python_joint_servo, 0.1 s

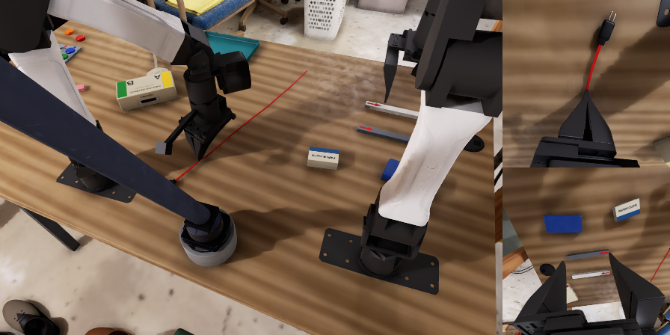R joints 0 7 89 88 87 0, 303 -292 161, -6 5 -100, 1 100 5, 75. L joints 53 4 124 53 90 35, 174 103 18, -2 2 -100, 32 95 1, 0. Camera -222 -197 570, 57 25 -78, 33 -94 -6
right.servo_j([0.001, 0.117, 1.552, 1.528, 1.524, 0.008])
right.gripper.move(0.075)
left.servo_j([0.929, 0.076, 2.172, 0.919, 1.564, 0.606])
left.gripper.move(0.000)

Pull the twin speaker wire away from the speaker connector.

left.servo_j([0.980, 0.012, 2.242, 0.913, 1.565, 0.658])
